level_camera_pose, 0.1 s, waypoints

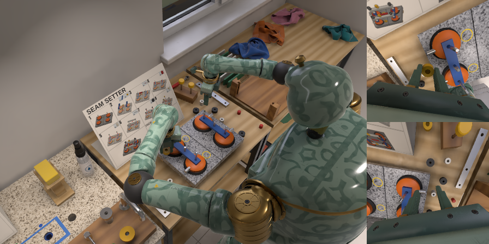R 132 980 957, 0 100 1, 36 -1 93, 40. L -49 989 680, 0 100 0, 99 0 16, 29. Base. Camera 1123, 2 77 64, 100 -2 0
R533745489500600501536499593040 L488747420500600500599500516029 B500500500

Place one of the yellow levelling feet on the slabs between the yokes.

R533745490500600500536500593040 L499745423500600500600500499024
